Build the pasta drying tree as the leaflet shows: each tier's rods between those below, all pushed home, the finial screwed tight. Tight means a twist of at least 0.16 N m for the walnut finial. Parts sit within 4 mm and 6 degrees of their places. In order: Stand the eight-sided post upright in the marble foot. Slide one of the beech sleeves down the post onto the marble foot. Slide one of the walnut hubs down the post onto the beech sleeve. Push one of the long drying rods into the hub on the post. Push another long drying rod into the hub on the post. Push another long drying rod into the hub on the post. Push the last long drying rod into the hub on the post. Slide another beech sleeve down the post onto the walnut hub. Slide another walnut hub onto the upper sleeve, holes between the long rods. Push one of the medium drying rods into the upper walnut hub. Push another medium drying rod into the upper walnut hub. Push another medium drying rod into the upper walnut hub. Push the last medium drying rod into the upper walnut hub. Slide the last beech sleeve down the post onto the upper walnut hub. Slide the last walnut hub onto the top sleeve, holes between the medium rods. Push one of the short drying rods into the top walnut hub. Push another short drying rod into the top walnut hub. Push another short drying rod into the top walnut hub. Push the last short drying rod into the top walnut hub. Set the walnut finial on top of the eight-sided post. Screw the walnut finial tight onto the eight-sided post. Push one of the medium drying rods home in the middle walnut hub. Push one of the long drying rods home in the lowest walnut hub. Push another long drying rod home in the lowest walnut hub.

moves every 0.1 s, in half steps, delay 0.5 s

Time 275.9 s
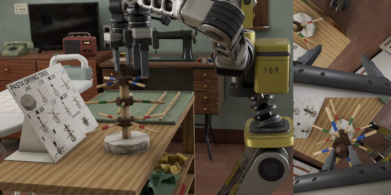C514 R475577667500600500589500546034e520527723 L492566598500600500520500402110e543527550

R500500500500514500512
hold
hold
hold
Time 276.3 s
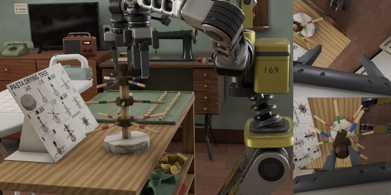C514 R475577667500600500599500488034e522525722 L492566598500600500520500402110e543527550

hold
R500500500500472500500
R500500500500444500500
R500500500500416500500
R500500500500396500500
R500500500500386500500
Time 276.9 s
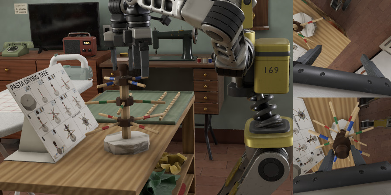C514 R475577667500600500598500479046e523523721 L492566598500600500520500402110e543527550

R500500500500384500500
R500500500500384500500
R499500502500384500500
R499500502500384500500
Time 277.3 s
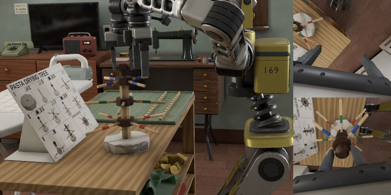C514 R475577667500600500599500516046e522525722 L492566598500600500520500402110e543527550

R500500500500386500500
R500500500500386500500
R500500500500384500500
R500502500500384500500
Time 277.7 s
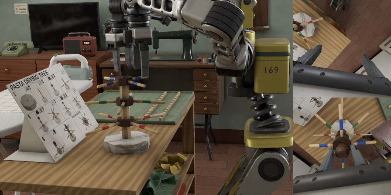C514 R475577667500600500553500585046e519529724 L492566598500600500520500402110e543527550

R500500500500384500500
R500500500500384500500
R500500500500384500500
R501500498500384500500
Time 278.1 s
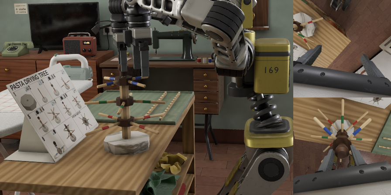C514 R475577667500600500472500596046e518533724 L492566598500600500520500402110e543527550

R500500500500384500500
R500500500500384500500
R500502500500388500500
R500500500500404500500
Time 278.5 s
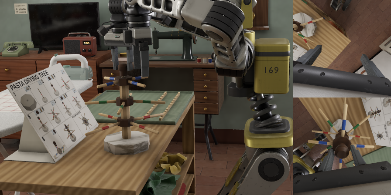C514 R475577667500600500405500531046e516536725 L492566598500600500520500402110e543527550

R500500500501424498500
R500500500501448498500
R500500500500470500479
R500500500500488500500
